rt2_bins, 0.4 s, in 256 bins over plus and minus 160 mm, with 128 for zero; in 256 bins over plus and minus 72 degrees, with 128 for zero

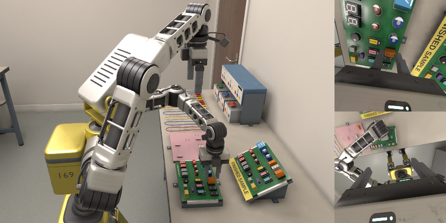R 337 52 476, 0 0 -100, 0 -100 0, 110. L 440 78 61, 0 0 -100, 100 -4 0, 34. Base. Camera 149 -753 793, 11 88 -46, 99 -12 1

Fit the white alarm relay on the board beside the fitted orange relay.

0 128 128 128 128 128 128 0 132 175 135 128 128 128 177 128 128 128
